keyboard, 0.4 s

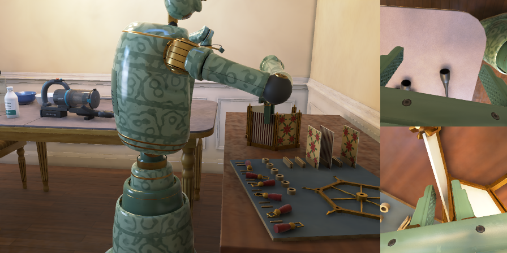R 315 315 1328, 1 100 0, 59 0 81, 24. L 81 194 1824, 1 100 0, -28 0 -96, 110. Base. Camera 435, 0 25 97, 100 -1 0

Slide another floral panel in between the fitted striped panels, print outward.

R> a1 r29
